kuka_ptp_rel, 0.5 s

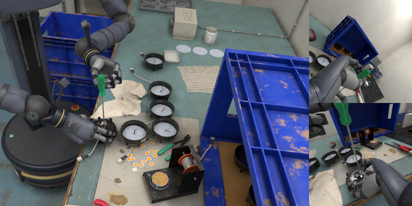R joints 61 34 -97 80 67 -8 61, 577 -24 30, -11 70 -70, 99 16 0, 77, tips 19 3 125, 24 94 126, 5 97 125, -10 43 56, -22 42 51. L joints 30 21 -61 105 -47 -55 166, 587 -18 231, 68 -73 0, -73 -68 -3, 14, tips 16 -33 124, 23 -62 124, 6 -61 123, -10 -43 55, -22 -42 51. Torso joints 699. Camera 1139 -360 743, -52 53 -67, 65 75 9

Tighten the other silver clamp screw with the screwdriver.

R: PTP_REL {A1 16.47, A2 -6.84, A3 -28.33, A4 -2.18, A5 5.36, A6 16.49, A7 12.33}
R: GRIP(62.2)
R: SET_thumb({thumb_x -1.1, thumb_y -0.1, thumb_z -0.1})
L: PTP_REL {A1 -0.42, A2 2.14, A3 2.30, A4 0.46, A5 3.00, A6 8.11, A7 -1.42}
L: GRIP(0.1)
L: SET_thumb({thumb_x -0.2, thumb_y -1.2, thumb_z -0.8})
L: SET_middle({middle_x 0.8, middle_y -0.5, middle_z 1.1})
SET_torso({t1 -1.2})
